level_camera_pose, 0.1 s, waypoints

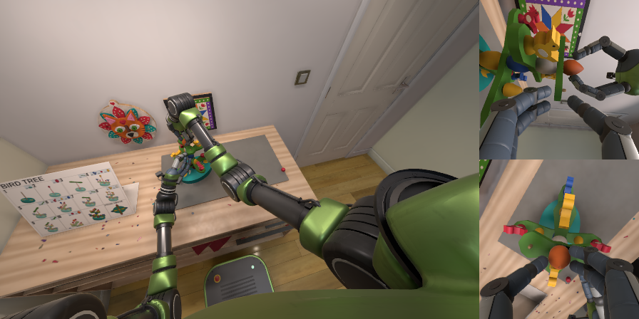R -266 565 539, 0 100 0, 85 0 -53, 28, tips 0 -24 144, 12 22 146, -12 21 146. L -253 599 459, 31 0 95, 0 -100 0, 22, tips 0 20 146, 12 -19 147, -12 -19 147. Base. Camera 842, 0 80 60, 100 0 0
R433641385500600500585500447028t500500500i500500500m500500500 L437650365531500595500400500022t500500500i500500500m500500500 B500500500

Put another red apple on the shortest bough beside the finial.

R433641385500600500585500447034t500498501i500502501m500504501 L436650362530499595500400500022i500499500
